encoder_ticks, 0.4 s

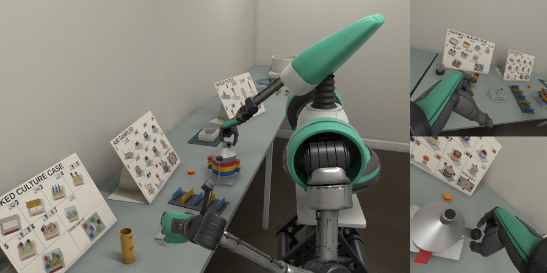R joints 15 118 -53 109 74 -14 44, 363 -560 131, 0 -2 -100, 96 -29 1, 23, tips 15 20 124, 15 73 125, 6 43 73, -10 41 63, -22 39 56. L joints -6 27 36 122 86 -86 21, 378 284 242, 0 -82 -57, -100 1 -1, 68, tips 15 9 124, 15 -103 125, 6 -44 74, -10 -40 66, -21 -39 60. Torso joints 349. Base. Camera 154 1136 828, 17 -92 -36, -98 -18 -1
2216,3388,1449,3287,2888,1889,2550,23,15,20,124,15,73,125,6,43,73,-10,41,63,-22,39,56,1976,2350,2453,3436,3025,1069,2286,68,15,9,124,15,-103,125,6,-44,74,-10,-40,66,-21,-39,60,349,0,0,2048

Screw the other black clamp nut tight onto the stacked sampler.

2328,3351,1374,3240,3302,1873,1985,23,15,20,124,15,73,125,6,44,74,-10,41,66,-22,39,58,1976,2350,2454,3437,3025,1069,2287,68,15,10,124,15,-103,125,6,-44,73,-10,-40,66,-22,-39,60,348,0,0,2048
